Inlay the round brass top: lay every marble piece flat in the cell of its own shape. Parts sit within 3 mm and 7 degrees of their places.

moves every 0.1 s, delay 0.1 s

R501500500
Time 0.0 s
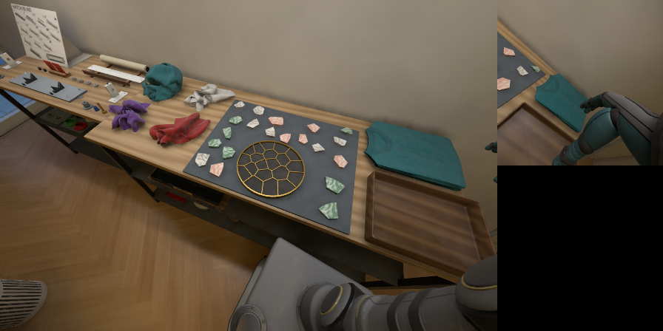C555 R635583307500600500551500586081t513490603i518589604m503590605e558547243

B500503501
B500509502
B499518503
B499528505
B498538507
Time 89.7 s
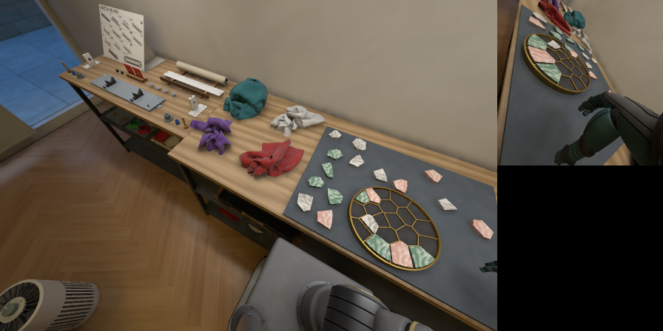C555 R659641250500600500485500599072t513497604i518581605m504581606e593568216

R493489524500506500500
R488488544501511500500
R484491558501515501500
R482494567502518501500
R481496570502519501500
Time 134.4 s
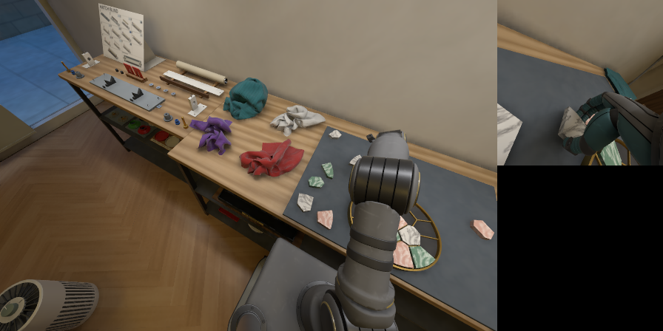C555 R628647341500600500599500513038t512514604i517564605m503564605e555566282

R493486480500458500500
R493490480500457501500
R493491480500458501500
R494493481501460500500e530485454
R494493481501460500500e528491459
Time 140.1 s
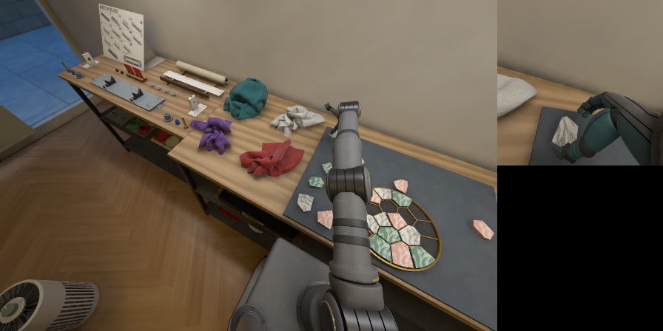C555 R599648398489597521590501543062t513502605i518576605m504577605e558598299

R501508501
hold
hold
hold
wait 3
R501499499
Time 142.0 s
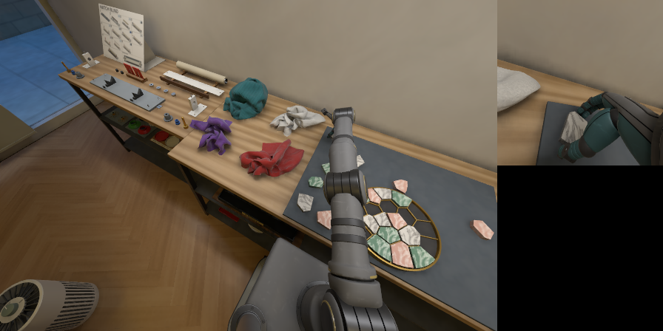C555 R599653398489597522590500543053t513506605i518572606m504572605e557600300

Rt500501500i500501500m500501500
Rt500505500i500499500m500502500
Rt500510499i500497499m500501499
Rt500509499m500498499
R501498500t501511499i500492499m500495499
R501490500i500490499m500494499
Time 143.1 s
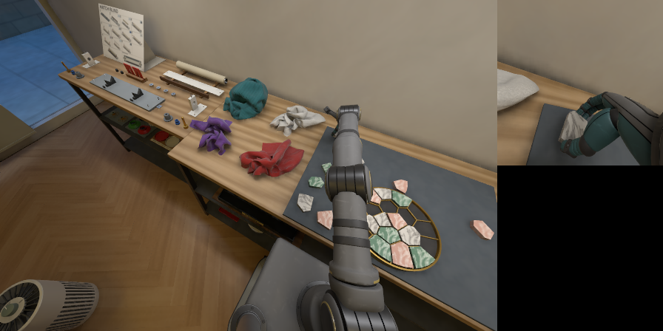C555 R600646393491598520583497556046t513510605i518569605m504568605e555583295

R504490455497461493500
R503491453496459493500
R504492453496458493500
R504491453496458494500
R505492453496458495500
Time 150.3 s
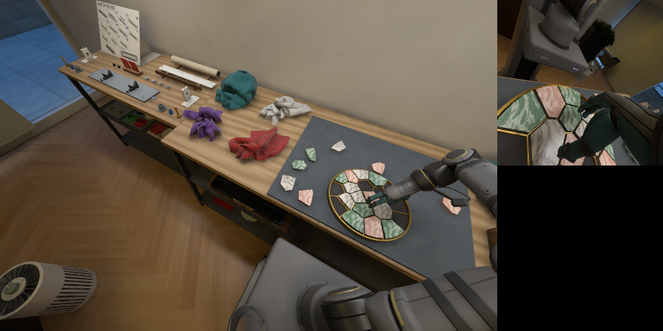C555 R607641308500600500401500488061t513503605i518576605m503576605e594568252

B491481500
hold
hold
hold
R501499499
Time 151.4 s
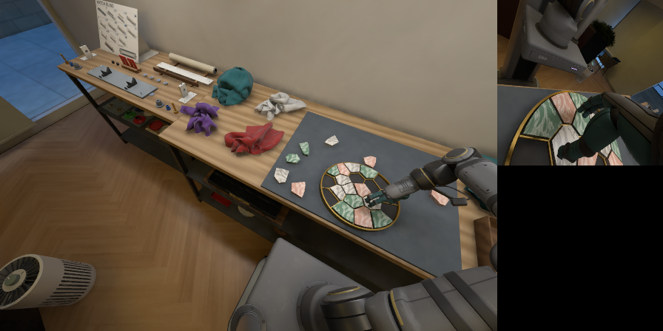C555 R603638311500600500400500494061t513503605i518576605m503576605e593566251

R457490539500518500500
R449494545500521500500
R446498547500523500500
R445501548500523500500
R445503549501523501500
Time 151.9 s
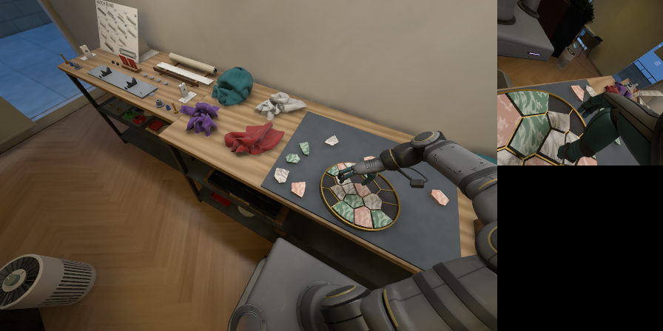C555 R582637330500600499403501524061t513503605i518576605m503576605e586562257

R446505549501523501500
R446507548501523500500
R446509547501523500500
R448511546501522500500
R454513542501520500500
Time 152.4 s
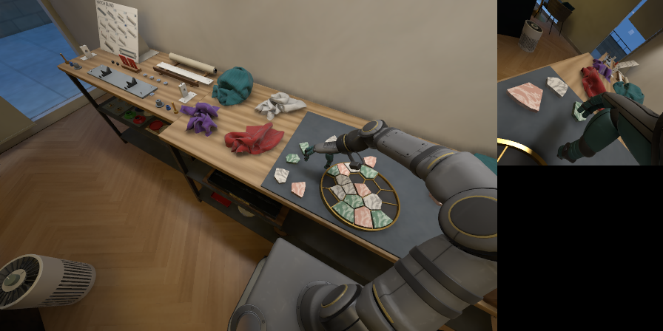C555 R555641354500600499420500560061t513503605i518576605m503576605e578562268

R461516536501517500500
R472517525501512500500
R483518516501507500500
R493515507
R498512503
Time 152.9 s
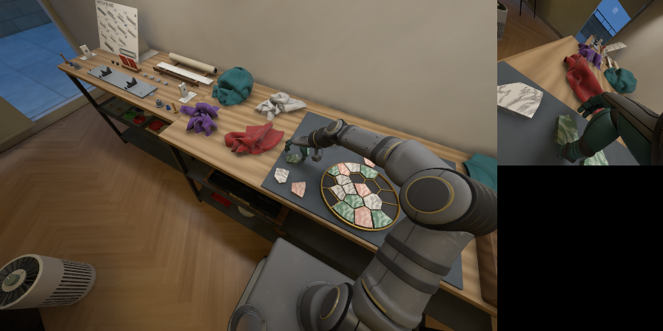C555 R545648363500600500429500571061t513503605i518576605m503576605e573566276

R500507500
hold
hold
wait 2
R501504500500501500500
R501508500
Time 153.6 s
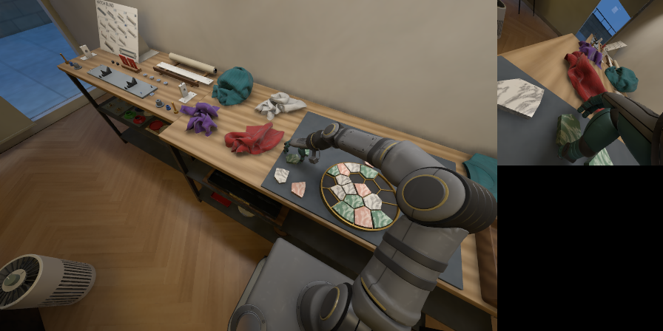C555 R545650363500600500429500571061t513503605i518576605m503576605e573567277

R500509500
R500507500t500502500i500496500m500497500
R501504500t500507500i500491500m500491500
Rt500511500i500488500m500488500
Rt500511500i500494500m500493500
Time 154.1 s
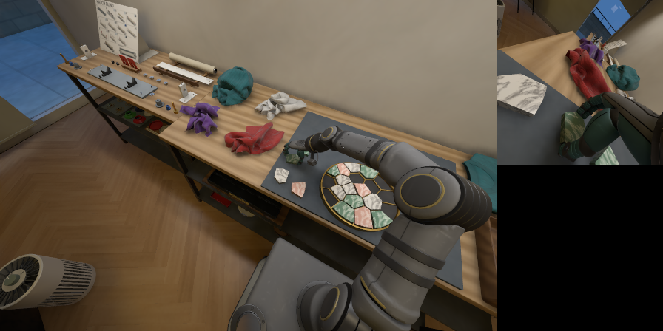C555 R545653363500600500430500571049t513507605i518569605m503569605e574568278

Rt500499500i500499500m500501500
Rt500504500i500498500m500501500
Rt500508500i499495500m500498500
Rt500511499i499493499m500496499
R500498500
R500491500t501511499i500492499m500496499
R503483499
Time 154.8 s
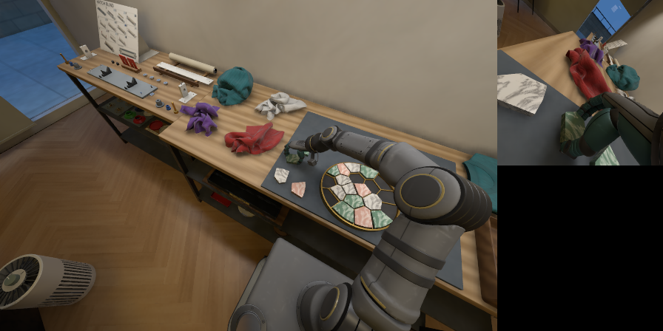C555 R545651363500600500430500571048t513508605i518568605m503569605e574568278

R514476494500499500500
R528474487500498500500
R543475481500497500500
R554480476500496500500
R560485473500496501500
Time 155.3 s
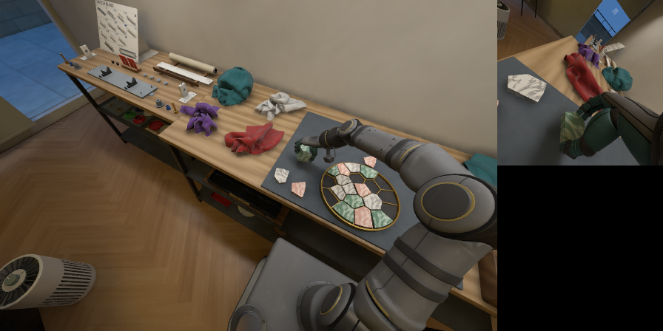C555 R559642357500600500427500569048t513508605i518568605m503569605e578563269

R562489472500496500500
R562493472499496500500
R562495473499495500500
R560499474499496500500
R557502475500496500500
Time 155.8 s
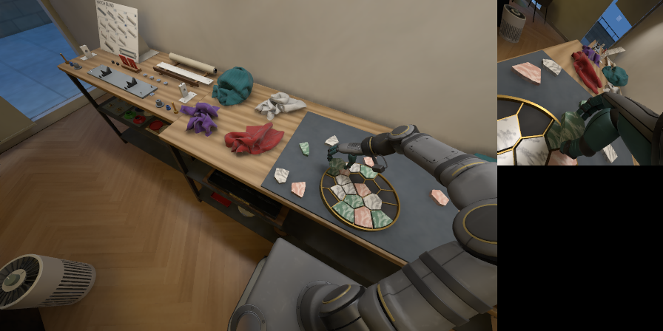C555 R587639344500600500423500564048t513508605i518568605m503569605e586564260

R547507479500497500500
R537510484500497500500
R522513490
R511513495
R503512498
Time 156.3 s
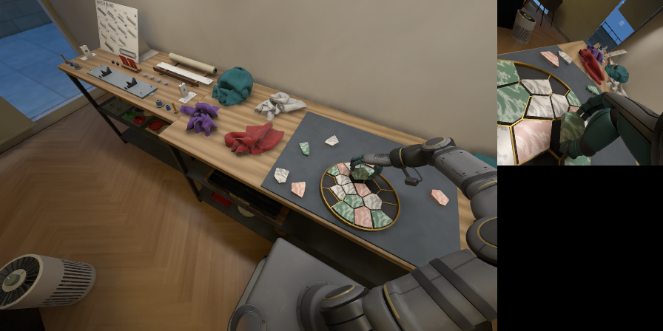C555 R602643337500600500420500561048t513508605i518568605m503569605e593569259

R501509500
R500505500
hold
hold
hold
R501501499504500505500
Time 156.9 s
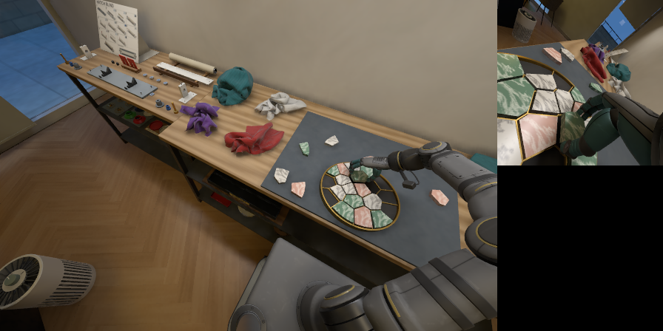C555 R603646337500600500420500561048t513508605i518568605m503569605e593570259

R502502499508499508500
R503503498507500508500
R502504499504500504500
R500505500
R500505500
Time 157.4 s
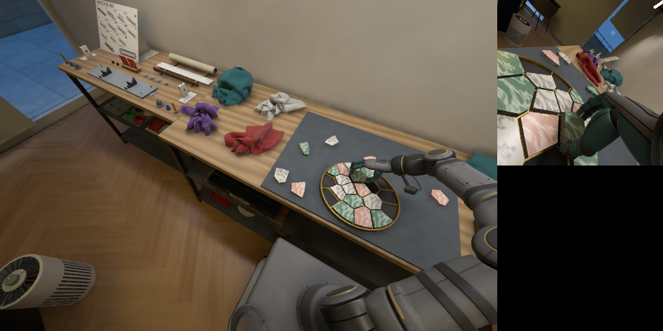C555 R603647337491599508421488560048t513508605i518568605m503569605e597573256

hold
R501502499
hold
hold
hold
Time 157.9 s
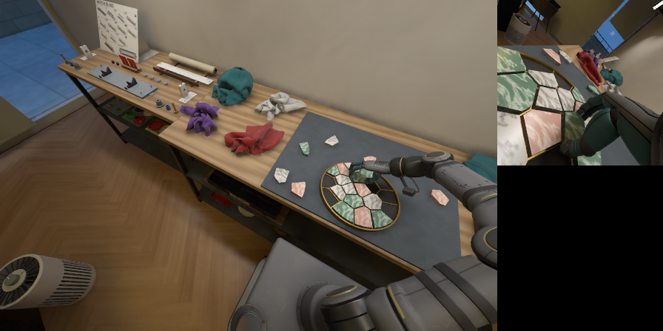C555 R603649337492599508421488560048t513508605i518568605m503569605e597573256

Rt500508500i500494500m500497500
Rt500503500i500498500m500499500
Rt500499500i500501500m500501500
Rt500499500i500501500m500501500
Rt500498500i500502500m500502500
Rt500497500i500502500m500502500
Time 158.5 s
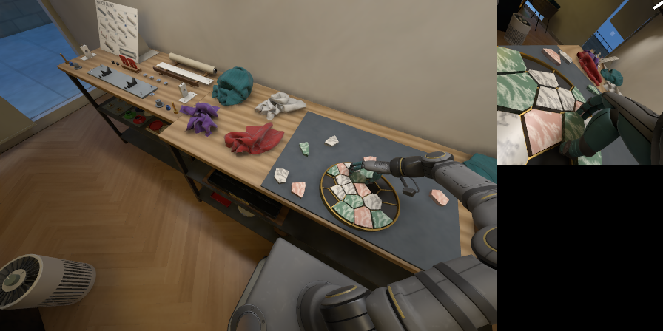C555 R603649337492599508421488560051t513507605i518570605m503571605e597573257

R500500500i500502500m500503500
Rt500499500i500503500
R499498500
R494491501500499500500
R486483501499498499500t500498500i500503500m500503500
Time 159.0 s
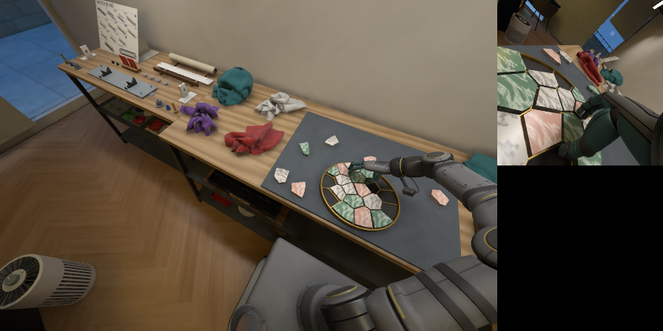C555 R602648337492599508421488560056t513505605i518573605m503573605e597573256

R469481503499496499500
R451483504499495498500m500502500
R439487505499493498500
R434491505498493497500
R434495505498492498500
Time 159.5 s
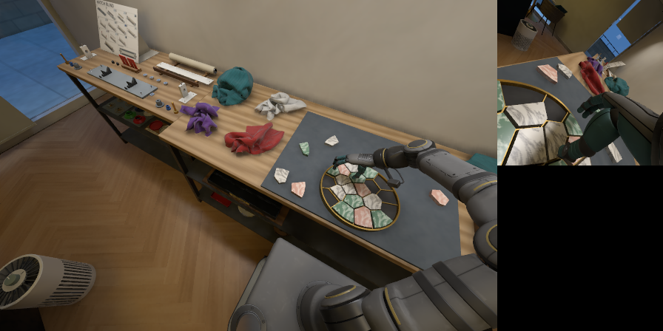C555 R581641339495600505415492553060t513503605i518576605m503576605e588564257

R433497505498492498500
R433499505498492498500
R433501506498493498500
R435504505499493498500
R438507505499493498500
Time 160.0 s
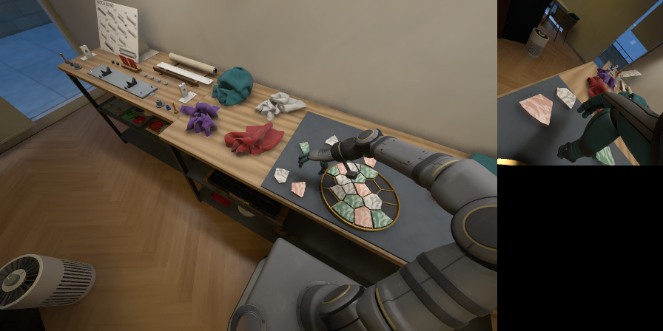C555 R550641341498600502409497542060t513503605i518576605m503576605e579560263

R447509504499493498500
R457512503499495499500
R472514502499497500500
R484515501499498500500
R494513501
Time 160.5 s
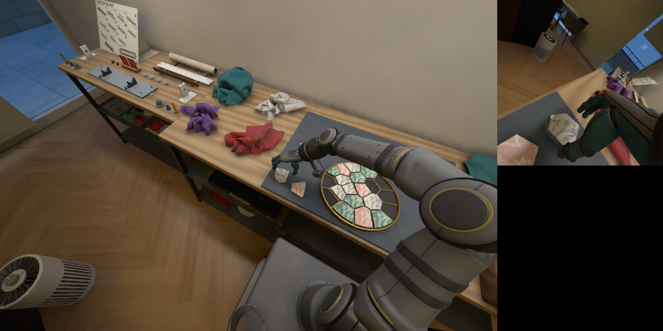C555 R531647343500600500406500535060t513503605i518576605m503576605e574562270

R499510501
hold
R501502499
hold
hold
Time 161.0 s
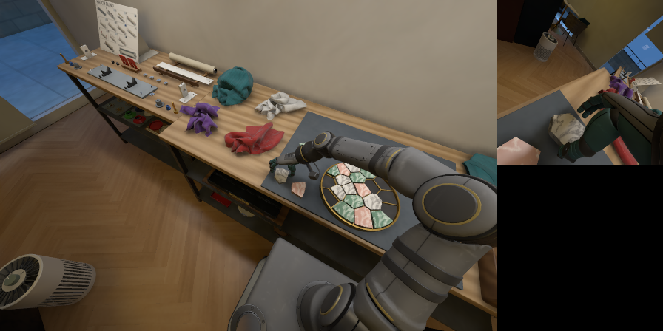C555 R531650343500600500406500535060t513503605i518576605m503576605e575563272

hold
R501504500
R500509500501501500500
R500510500
R501508500t500501500i500497500m500497500
Rt500507500i500491500m500492500
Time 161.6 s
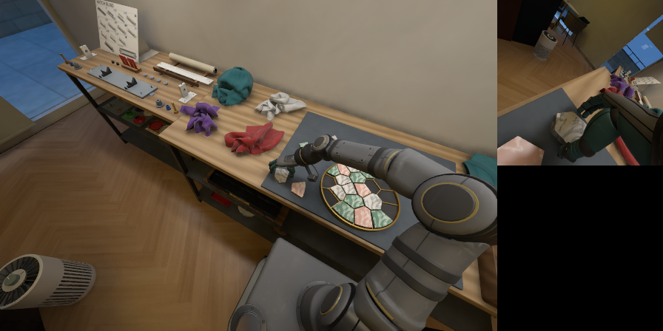C555 R531653343500600500407500536060t513503605i518576605m503575605e575564273

R501501500t500511500i500487500m500488500
Rt500510500m500489500
Rt500504500i500495500m500501500
Rt500502500i500499500m500500499
Rt500507499i499497499m500499499
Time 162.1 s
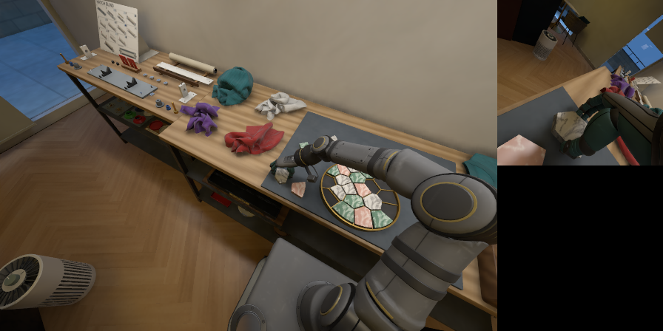C555 R531653343500600500407500536047t513508605i518567605m503569605e576564273

Rt501511499i499494499m500496499
R501498499
R501490499t500511499i500492500m500495500
R504482499500501500500
R519476496500508500500i500492499
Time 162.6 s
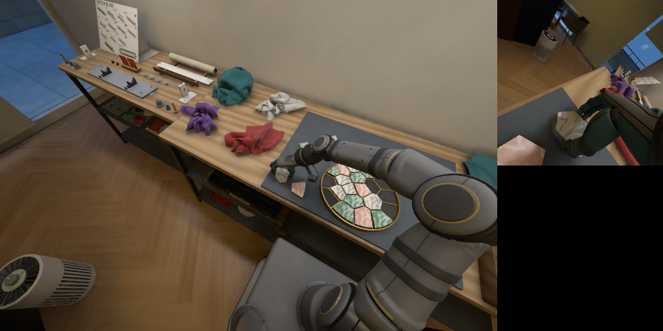C555 R531650343500600500407500536045t513509605i518566606m503568605e575563271

R537476491500516501500
R554479486500523500500
R562484484500526500500
R567488483499528500500
R568490483499529500500
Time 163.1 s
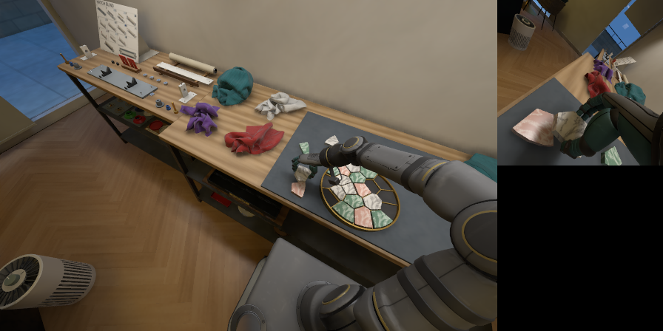C555 R554642337500600500425500566045t513509605i518566605m503567606e574554255

R569492482500529500500
R568494482500529500500
R568495482500529500500
R568496483499529500500
R569497483499529500500
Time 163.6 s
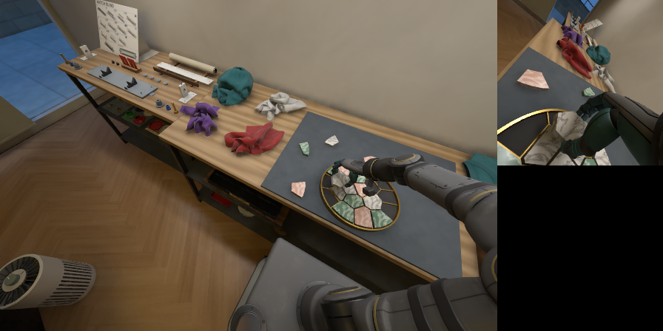C555 R589639328500600500467500594045t513509605i518566605m503567606e571550246

R568499483500529500500
R567501484500529499500
R564504484500528499500
R557506486500524499500
R546509489500520500500
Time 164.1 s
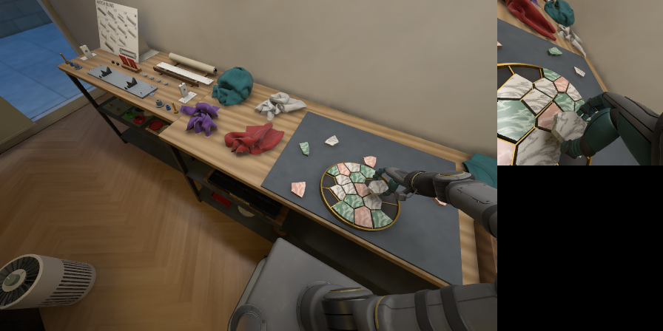C555 R618640321500600500510500599045t513509605i518566605m503567606e575552244

R530512493500513500500
R517513496500507500500
R507512498500503499500
R502510500
hold
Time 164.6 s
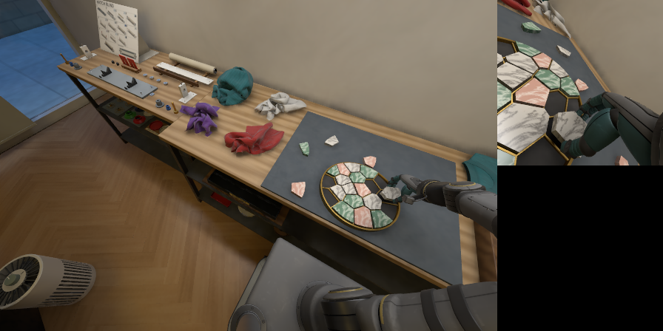C555 R625646319500600500520500598045t513509605i518566605m503567606e580554244

hold
hold
R500501501500500499500
R500502502500500498500
R500505502
R500507501
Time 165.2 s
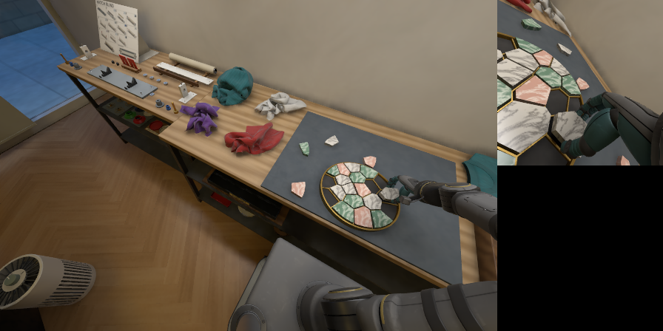C555 R625647320502600500520499598045t513509605i518566605m503567606e581555245

R501508500
R501506500
R500504500
R500503501
hold
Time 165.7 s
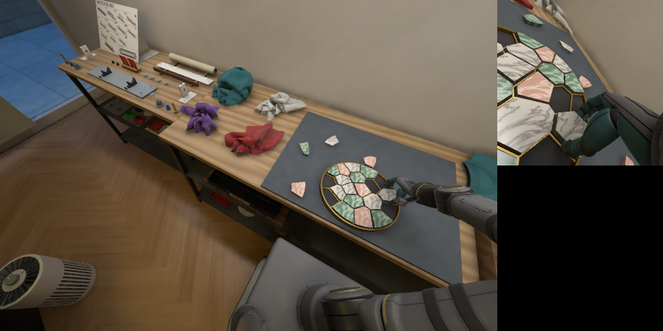C555 R625650320502600500520499598045t513509605i518566605m503567606e582556245

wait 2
Rt501509499i500495499m500497499
Rt500503500i500498500m500499500
Rt500499500i500501500m500501500
Rt500499500i500502500m500502500
Rt500498500i500502500m500502500
Rt500498500i500503500m500503500
Rt500497500m500503500
Rt500498500i500503500m500503500
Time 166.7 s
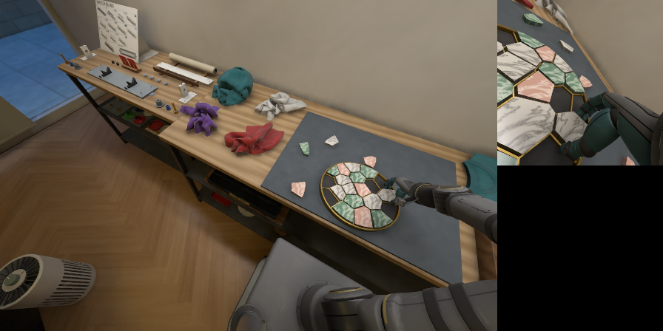C555 R625650320502600500520499598053t512505605i518569605m503571606e583556245

R500498500500499500500t500501500i500503500
R498491500499498500500
R492482501499495500500t500499500i500504500m500504500
R476479503500487500500t500497500i500504500
R459481504500477500500t500497500
R446486505499470500500
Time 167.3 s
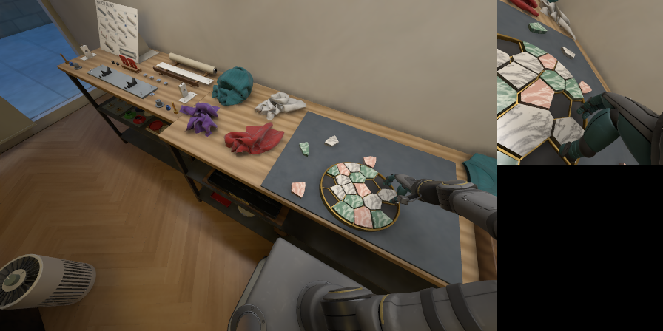C555 R617643321502600500504500600059t512503605i518575605m503575606e577553244

R440490506499467501500
R438493507499465501500
R438496507500465502500
R437498507500465501500
R437499507499465501500
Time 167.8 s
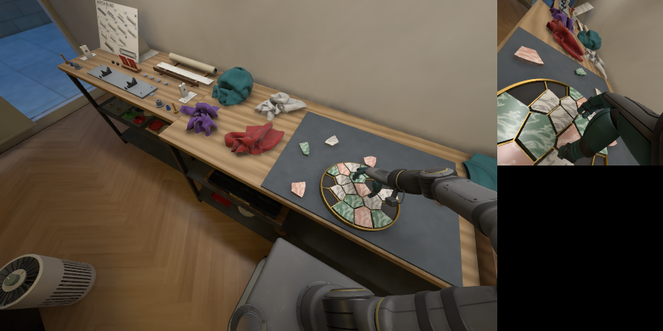C555 R591640324502600500457501590060t512503605i518575605m503576606e573551244

R438500507499465501500
R438502507499465502500
R439504507500466502500
R441506506500467501500
R447509506500471501500
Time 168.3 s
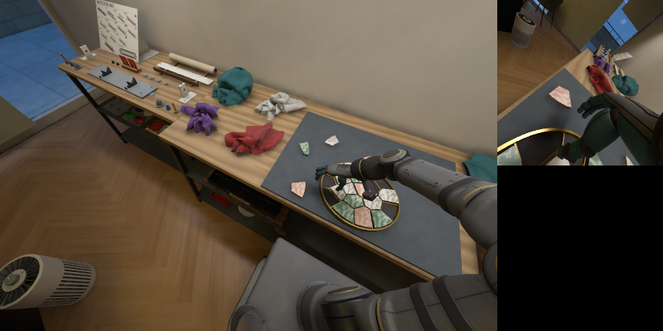C555 R559642327501600500413501549060t512503605i518575605m503576606e576554251

R456511505500475501500
R470514503500483501500
R482515502500490500500
R492514501500495500500
R497511500
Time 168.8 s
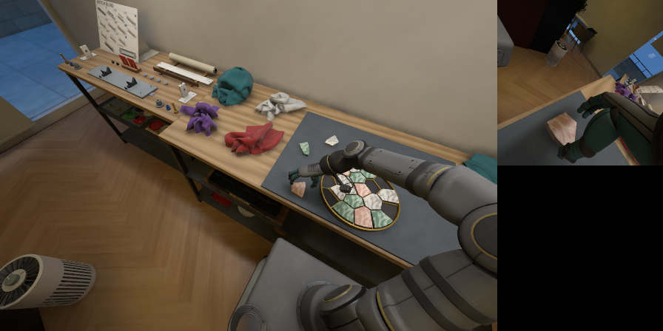C555 R546647329500600500403500525060t512503605i518575605m503576606e580559260

R500506500
hold
R501500500
hold
hold
R501504500500501500500
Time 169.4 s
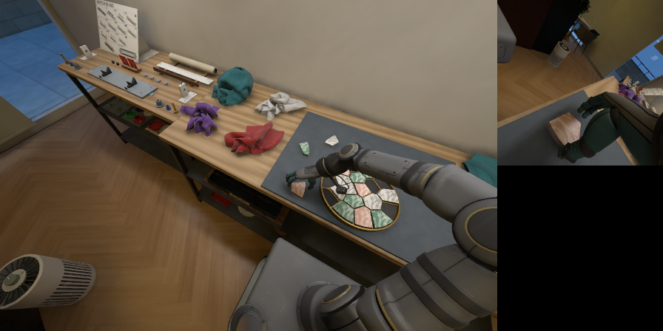C555 R546650329500600500403500524060t512503605i518575605m503576606e580560261

R501509500
R501510500
R500507500t500502500i500497500m500497500
Rt500508500i500491500m500492500
Rt500512500i500488500m500488500
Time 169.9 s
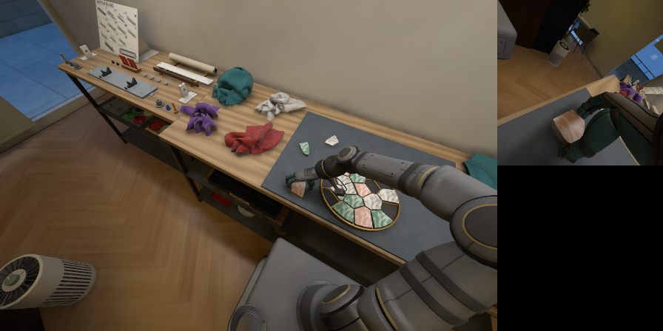C555 R545653329500600500403500524052t513507605i518570605m503571606e581561262

R501500500t500511500i500490500m500489500
Rt500499500i500499500m500498500
Rt500503500i500499500
Rt501508499i500496499m501499498
Rt501513499i500494499m501497499
R500498500
R500491500t500512499i499492500m500495500
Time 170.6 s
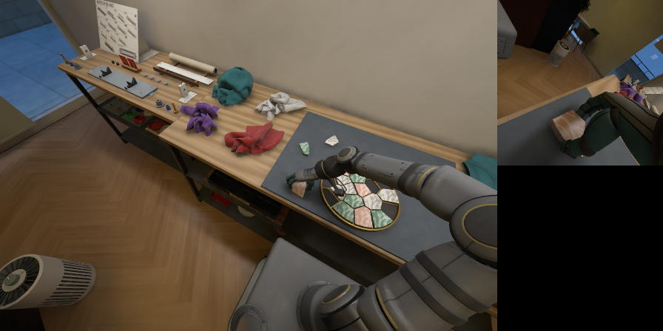C555 R546653329500600500403500524045t513510605i518567605m504568605e581561262

R503483499i499492499m500494499
R516477495500502500500
R531475491500504500500m500495499
R548478486500506501500
R558482483500507501500
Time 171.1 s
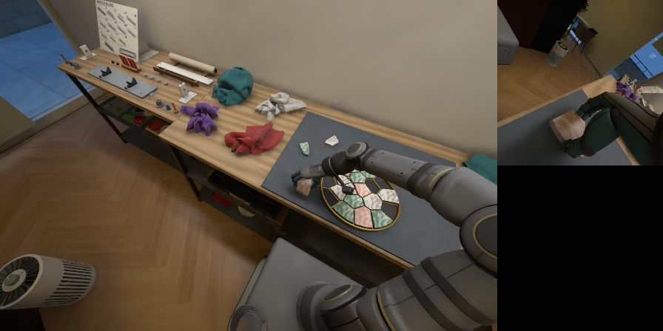C555 R553645327500600500404500527045t513510605i518566605m503568605e580557254

R564486481500508500500
R566489480500509500500
R566492480500509500500
R567494480499509500500
R567496481499508500500
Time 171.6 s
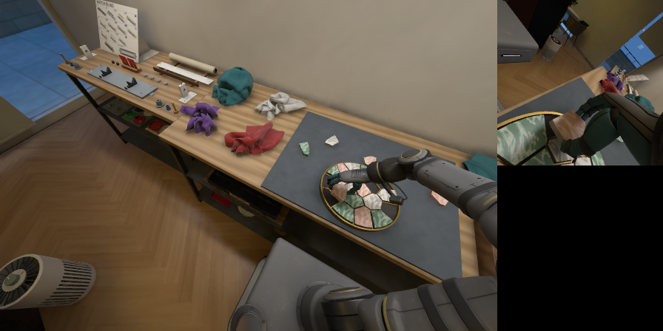C555 R582639318499600501408499540045t513510605i518566605m503568605e583556245

R566499481499508500500
R563501481500508499500
R559504482500508499500
R551507485500506499500
R540510489500505500500
